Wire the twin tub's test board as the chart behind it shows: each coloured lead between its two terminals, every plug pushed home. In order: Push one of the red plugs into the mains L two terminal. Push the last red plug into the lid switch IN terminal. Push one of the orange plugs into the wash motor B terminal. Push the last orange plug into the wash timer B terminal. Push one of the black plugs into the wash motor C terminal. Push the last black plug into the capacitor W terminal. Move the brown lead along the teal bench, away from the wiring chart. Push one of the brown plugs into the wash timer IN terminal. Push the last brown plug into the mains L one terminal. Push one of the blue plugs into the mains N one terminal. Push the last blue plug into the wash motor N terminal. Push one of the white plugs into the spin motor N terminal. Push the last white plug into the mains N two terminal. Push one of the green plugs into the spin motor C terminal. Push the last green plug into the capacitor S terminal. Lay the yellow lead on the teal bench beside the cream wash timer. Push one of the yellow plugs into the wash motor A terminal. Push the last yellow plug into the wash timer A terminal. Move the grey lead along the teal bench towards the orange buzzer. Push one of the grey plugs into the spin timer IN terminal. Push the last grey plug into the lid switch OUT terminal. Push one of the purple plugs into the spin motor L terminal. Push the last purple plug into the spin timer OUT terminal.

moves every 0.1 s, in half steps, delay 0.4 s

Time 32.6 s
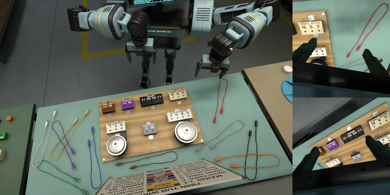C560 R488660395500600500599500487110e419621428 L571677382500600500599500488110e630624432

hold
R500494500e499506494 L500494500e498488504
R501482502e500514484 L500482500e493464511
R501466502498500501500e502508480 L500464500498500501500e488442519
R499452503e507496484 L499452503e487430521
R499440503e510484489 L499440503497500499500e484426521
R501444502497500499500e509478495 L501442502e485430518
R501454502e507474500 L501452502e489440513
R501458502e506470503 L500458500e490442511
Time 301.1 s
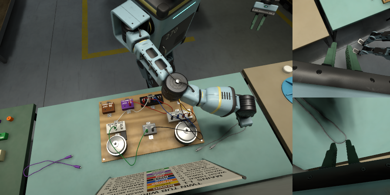C560 R612714333529596502492500600023e522648350 L648671456476582449409500542023e636634557

R500538500
R500526500
R500518500
hold
R501506502
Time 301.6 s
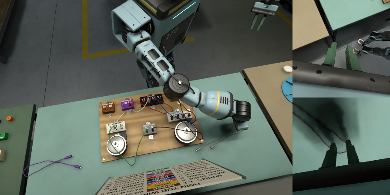C560 R613727333530595503492499600023e525655354 L648671456476582449409500542023e636634557

hold
R501506502500500500477
hold
hold
hold
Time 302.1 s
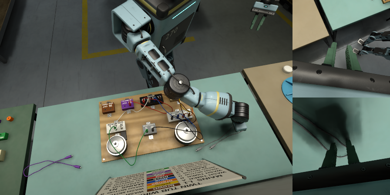C560 R613729333530595503492500600023e526656355 L648671456476582448409500542023e636634557

hold
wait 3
R499480503
R498452501500498500500
R495418496497496499500
R488402495495494499500
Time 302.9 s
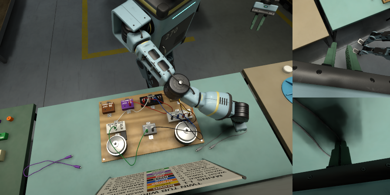C560 R613729333530595502492500600002e526656355 L648671456476582449409500542023e636634557

R479386491485486495500e453432458
R471380489480478493500e442428460
R469376490474474492500e440430465
R469372490472472491500e440432472
R469378490468470493500
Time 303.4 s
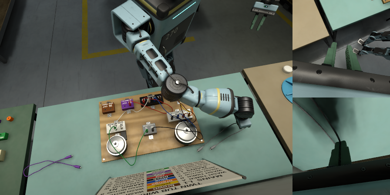C560 R612714333531595501490502599002e521648349 L648671456476582448409500542023e636634557

R469372490464468493500
R468374493463468496500
R468374498463470496500
R469374502464472498500
R470374508465474500500e464438505
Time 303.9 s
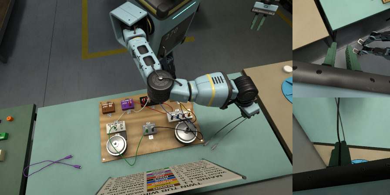C560 R604681330540591486468528590002e505630340 L648671456476582448409500542023e636634557

R472376512466476501500e468438509
R472384516470480501500e475444512
R475398517478486501500e482454513
R473414513487492501500e481462511
R450452501497502499500
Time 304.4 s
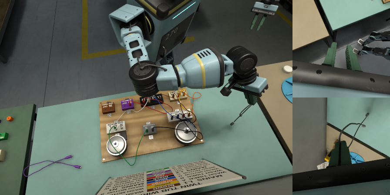C560 R595647330549581468448556564002e493614340 L648671456476582448409500542023e636634557

R421482491503510498500
R393498484510514497500
R379502483511518496500
R374502483513522495500
R374502483514524496500
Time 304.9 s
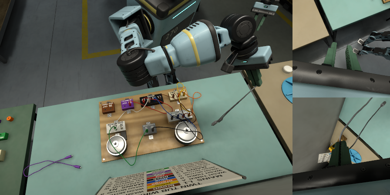C560 R586622333552575460442566548002e485603342 L648671456476582449409500542023e636634557

R376502482514524496500e396524521
R373502481516524495500
R372502482516526495500
R374502483515528494500
R376500482515530494500
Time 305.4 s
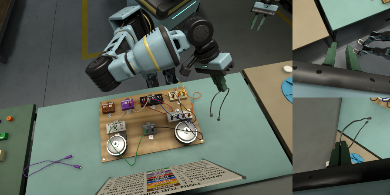C560 R555622328548577458454563563002e458610342 L648671456476582448409500542023e636634557

R375500480515530494500
R373500481515532494500
R373500481515532494500
R373500481515534494500
R373500481514534492500
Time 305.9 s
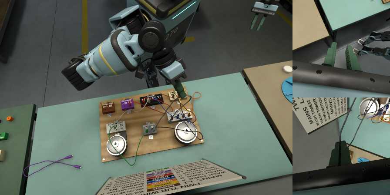C560 R521622324543580458476555580002e433620351 L648671456476582448409500542023e636634557

R373500481514534492500e460540539
R372500479514534492500e471538533
R372500479512536493500
R373502481512536493500e474516538
R376502482511536491500e467502547
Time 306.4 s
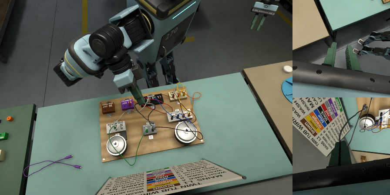C560 R487622319536583457505545589002e417632363 L648671456476582448409500542023e636634557

R375500480509536492500e466488550
R373498481509538492500e467478554
R375504480509538492500e469470558 L500504500
R373510481509536492500e468460565
R376520482507536492500e471452570
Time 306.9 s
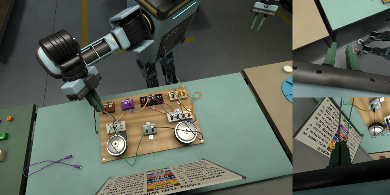C560 R453623314529585457537532587002e409638373 L648671456476582449409500542023e636634557

R384540484505536493500e476460570
R395564487505536493500e482486557
R424590493505534493500e484516549
R451614499507534492500e487534545
R467622507505532493500e489542548
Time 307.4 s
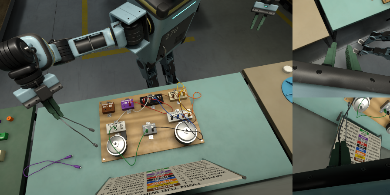C560 R419625309521587456566520572001e400630389 L648671456476582448409501542023e636634557

R471620517505532493500e491542552
R460612530505530493500e493540555
R445602541504530491500e495538559
R430590550502528492500e498534559
R419576556503526494500e501530557
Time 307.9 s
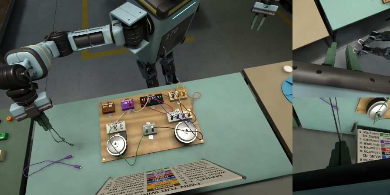C560 R400649308513588455587512548001e396633403 L648671456476582449409500542023e636634557

R413568562503526494500e503528554
R410564564501524495500e505528548
R408564565502522496500e507528540
R412564563501518497500e506528531
R415570561501512497500e509530523
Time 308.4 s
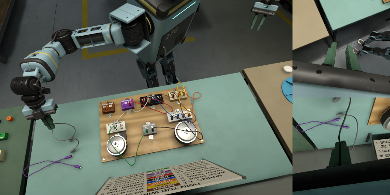C560 R384676320507589455597504524001e395643418 L648671456476582449409500542023e636634557

R419578559e504510514
R425582553e502504503
R429584548
R439586542
R450580534
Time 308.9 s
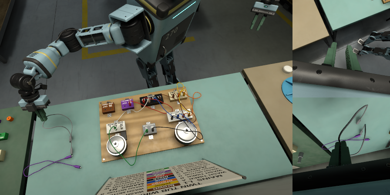C560 R360693337503589455600499506001e397651428 L648671456476582448409500542023e636634557

R460572526
R468562521
R479550515
R485538511499502503500
R493522504
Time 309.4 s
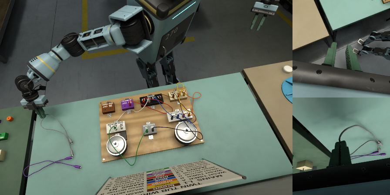C560 R343716350504589455600499506001e398657424 L648671456476582448409500542023e636634557

hold
hold
hold
hold
R500500500500500500517
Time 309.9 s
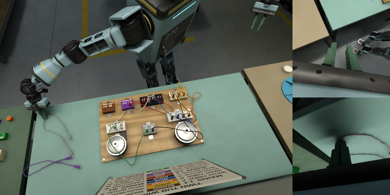C560 R337728353502589455600500505001e400662418 L648671456476582449409500542023e636634557

hold
hold
hold
R499496503
R500474512
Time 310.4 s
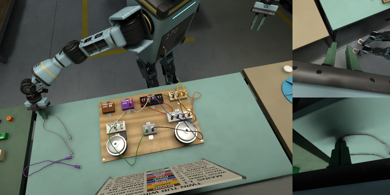C560 R337728353502589455600500505001e400662418 L648671456476582449409500542023e636634557

R501448518500498500504
R509416508499496498500
R522398487499494498500e490458534
R545408458498484497500e493468511
R565430432494474494500
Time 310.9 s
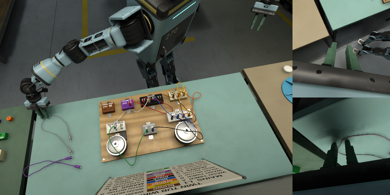C560 R337726354502589455600500505018e399661420 L648671456476582449409500542023e636634557

R579458413492466493500
R585484407490464494500
R590498404488462495500
R590502404485462495500e507526440
R588508405485464495500e513532435
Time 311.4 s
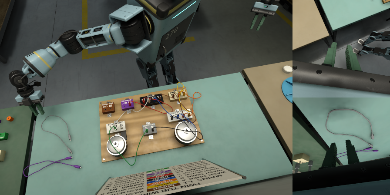C560 R346704347509588454599498517022e397652426 L648671456476582448409500542023e636634557

R582516411485468495500
R572526421488474495500
R559534438492482498500
R541534455495492499500
R527528471497496499500
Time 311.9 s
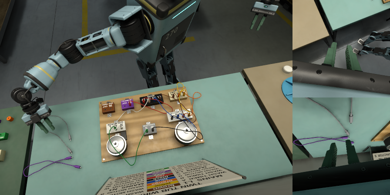C560 R369703322530582451587498549022e398656412 L648671456476582449409500542023e636634557

R513516486
hold
hold
hold
hold
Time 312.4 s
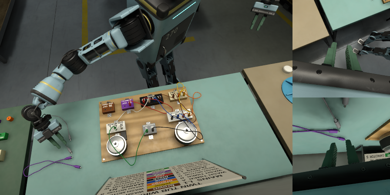C560 R384711307539578451579499561022e402661400 L648671456476582449409500542023e636634557

hold
R498502501
hold
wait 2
R501518497494496497500
R501538495488492491500
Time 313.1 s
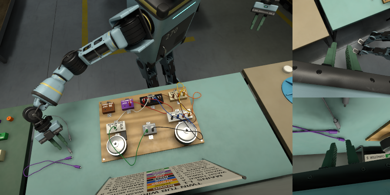C560 R384711306539578451579499561022e402661399 L648671456476582449409500542023e636634557

R502550492483488487500
R501552490483488487500
R500548493488492491500
R501540497493496495500
R500530500
R500520500
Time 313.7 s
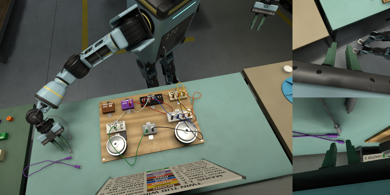C560 R384718306546571447575500566022e406666394 L648671456476582449409500542023e636634557

R497512499
hold
hold
R498504501501500502477
hold
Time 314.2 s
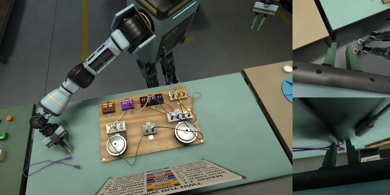C560 R385728305552565445572500569022e412667382 L648671456476582449409500542023e636634557

hold
hold
hold
R499504498
hold
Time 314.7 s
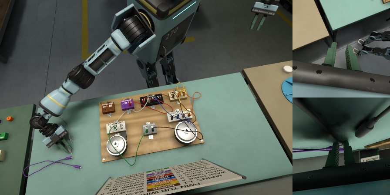C560 R385728305552565445572500569012e412667381 L648671456476582448409500542023e636634557

hold
R501484502
R505464504
R508446509496492505500
R509434511487472517500e479486535
R509430511480454530500e481474518
R508432509478446534500e485468506
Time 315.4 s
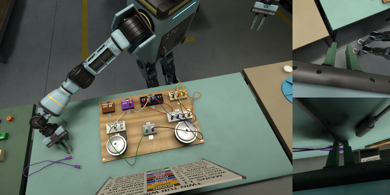C560 R385727305552566445572500569011e411667384 L648671456476582449409500542023e636634557

R508438509475442533500
R508442509474442531500
R509446511476442530500
R513450514475440528500
R515454517473440525500
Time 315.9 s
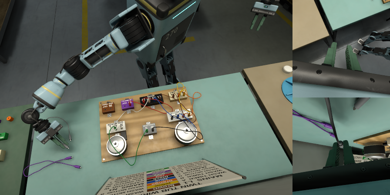C560 R387710307554570452548521585011e405663393 L648671456476582449409500542023e636634557

R517460520474440522500e496484505
R520464526474438522500e497494506
R522470529473438521500
R524476533473438518500
R526484533474438515500
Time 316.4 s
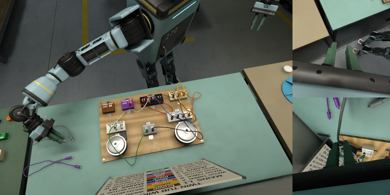C560 R389696311557575466488548587011e402655392 L648671456476582449409500542023e636634557

R527488535473436513500
R527492535472436512500e490484522
R527496535473436509500e488472528
R528500537472436507500e488476523
R527502538473434504500e491480521
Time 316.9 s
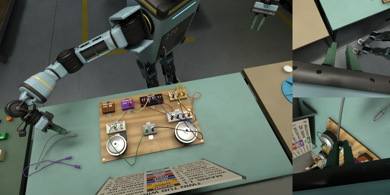C560 R394689318558579479441559555011e401653396 L648671456476582449409500542023e636634557

R527502538473434504500e492476518
R527500535473436502500e493474520
R528500537472434500500e494474517
R528500537472434496500e493470516
R528502537474434495500e495478512
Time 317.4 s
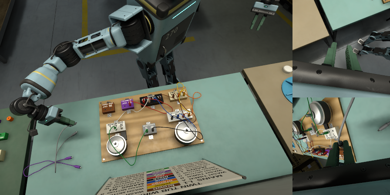C560 R403688328559581496419558489011e398648402 L648671456476582449409500542023e636634557

R529502538473436493500e495480515
R529502538474436492500e497478515
R530500540473436490500e496476514
R530502540474436487500e497472511
R531506542475436485500e498482513
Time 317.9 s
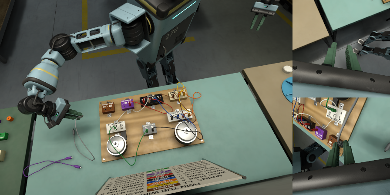C560 R410688338557581511445548432011e396641407 L648671456476582448409501542023e636634557

R532512544476436482500e499484510
R532516544475436480500e499492510
R534522543476438479500e500490507
R531530542479442480500e500496504
R529534538482448481500
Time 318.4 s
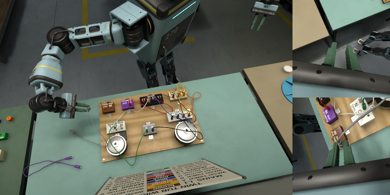C560 R418689349555580525500530405011e395635411 L648671456476582449409500542023e636634557

R525534532485460483500
R520532526491478489500
R514528520495492496500
R508514509
hold
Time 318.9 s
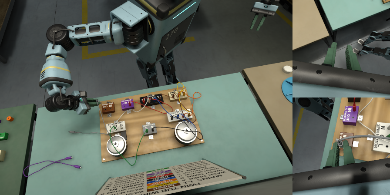C560 R427695360551576539555506417011e395634413 L648671456476582449409500542023e636634557

R500500500
hold
R505502497
R522508487
R535520480500498500500
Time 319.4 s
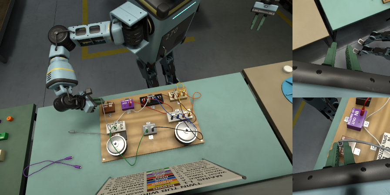C560 R430701364551576541563500422011e395636415 L648671456476582449409500542023e636634557

R529534483
R517542490e502520480
R507540496e503520489
R502532499
R500526500
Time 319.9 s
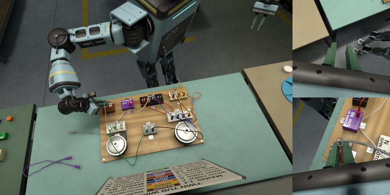C560 R435704362550576542564500423011e395637411 L648671456476582449409500542023e636634557

R500520500
R500520500
R500518500
R500514500
hold
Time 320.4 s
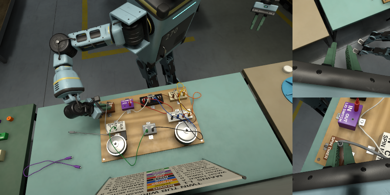C560 R437713361551576542564500423011e396641408 L648671456476582448409500542023e636634557

R498510501
R498510501499500503500
hold
R498516501
R498520501
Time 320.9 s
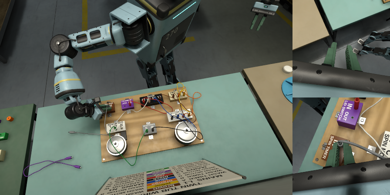C560 R437715361551575542564499423011e396642406 L648671456476582449409500542023e636634557

R498520501
R497520499
hold
R497520499
hold
hold
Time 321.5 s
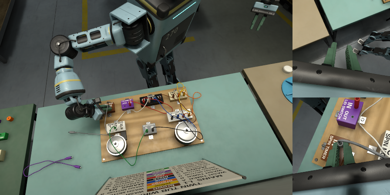C560 R437716361551575542564500423011e396642406 L648671456476582448409500542023e636634557

R498510501
R498502501498502504510
R498500501498502504508
hold
hold
R499496498
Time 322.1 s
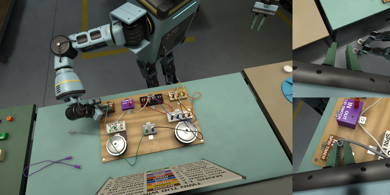C560 R437716361551575542564500423011e397642405 L648671456476582449409500542023e636634557

R486478487
R473454477e500492496
R460426468e499486494
R450410462501500502504e500478488
R442404460500506521500e501460486
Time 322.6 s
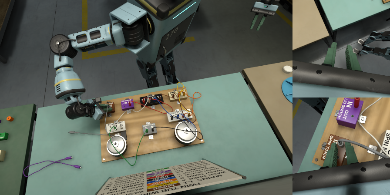C560 R437716361550576541563500423019e396641407 L648671456476582448409500542023e636634557

R437416460499512542500e503434485
R432442459497518558500e505422481
R428472456493522564500e509438479
R427494454490526566500e509456483
R428508456485526566500e508468486
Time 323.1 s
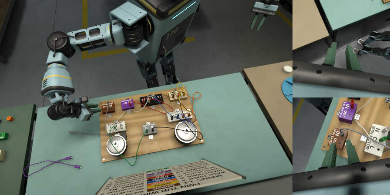C560 R425697352547579540562504421023e396636405 L648671456476582449409500542023e636634557

R432520459480528565500e506476487
R436534461476528562500e507482484
R443550466472526560500e506488483
R450564469469526558500e508496477
R458570476466522550500e507506473
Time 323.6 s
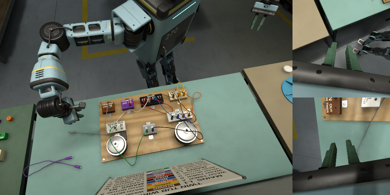C560 R407689340503596528535525410023e398621400 L648671456476582448409500542023e636634557

R468572481470516540500e509512467
R478560485482510524500e509516467
R483548491493504511500
R491528496
R497508499498500501500
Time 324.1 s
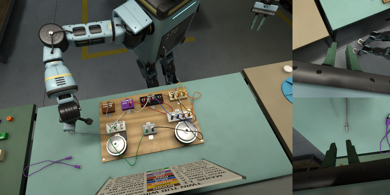C560 R392702332457590508501510400023e400619394 L648671456476582449409500542023e636634557

hold
hold
R489520502500500507500
R478538501501500513500
R473550502500500521500
